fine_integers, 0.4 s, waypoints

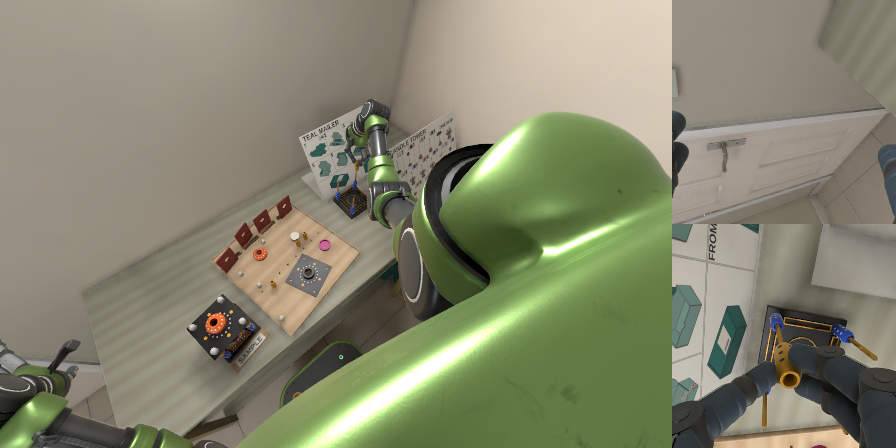R 621 -596 188, -9 -2 -100, -96 -27 9, 8, tips 0 -12 145, 12 11 146, -12 13 146. L 524 426 301, 80 37 -47, -43 -20 -88, 126, tips 0 75 145, 12 -74 147, -12 -74 147. Base. Head -40 57. Camera 88 -46 901, 42 -34 -84, -64 -77 0
62052,-59636,18846,24448,-18611,-888,755,0,-1226,14486,1152,1148,14629,-1152,1330,14598,52401,42600,30125,-17996,11561,-6912,12610,0,7519,14543,1152,-7408,14653,-1152,-7408,14653,0,0,0,-6896,9996

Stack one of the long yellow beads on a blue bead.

62235,-59659,17376,24477,-18634,-893,0,0,-619,14250,1152,535,14411,-1151,750,14405,52401,42591,30125,-18006,11561,-6917,12610,0,7520,14542,1151,-7410,14652,-1152,-7410,14652,-6,-1,1,-6870,9973
